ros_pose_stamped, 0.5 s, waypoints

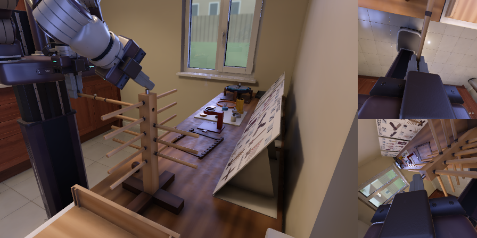R 595 -77 370, 4 81 -59, -28 -56 -78, 0. L 292 -90 300, -1 0 -100, 5 -100 0, 9. Base. Camera 921 -453 469, -49 79 -37, 85 53 2
right_pose: {position: {x: 0.5952, y: -0.0773, z: 0.3695}, orientation: {x: -0.882, y: 0.135, z: 0.048, w: 0.449}}
right_gripper: {position: 0.0000}
left_pose: {position: {x: 0.2921, y: -0.0903, z: 0.3004}, orientation: {x: 1.000, y: 0.027, z: -0.005, w: 0.002}}
left_gripper: {position: 0.0087}
base: {forward: 0.0000, left: 0.0000, turn_left: 0.000}

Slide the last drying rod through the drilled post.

right_pose: {position: {x: 0.5945, y: -0.0767, z: 0.3635}, orientation: {x: -0.884, y: 0.136, z: 0.050, w: 0.444}}
right_gripper: {position: 0.0003}
left_pose: {position: {x: 0.3017, y: -0.0887, z: 0.3019}, orientation: {x: 1.000, y: 0.027, z: -0.005, w: 0.002}}
left_gripper: {position: 0.0000}
base: {forward: 0.0000, left: -0.0001, turn_left: 0.000}
